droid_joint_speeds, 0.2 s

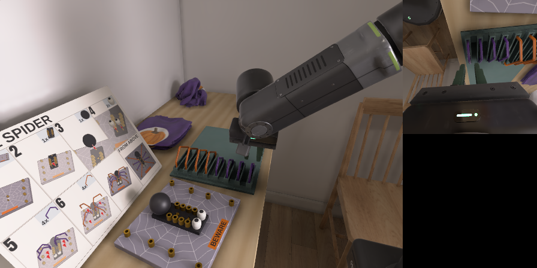R joints 6 23 107 -29 51 -77, 438 -186 102, 0 -39 -92, 100 -1 0, 22. Torso joints 357. Base. Camera 392 351 459, 30 -82 -48, -94 -33 -2

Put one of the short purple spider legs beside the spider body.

[0.00, 0.03, 0.00, 0.00, 0.01, 0.01, 0.80, 0.000, 0.000, 0.000, 0.00]
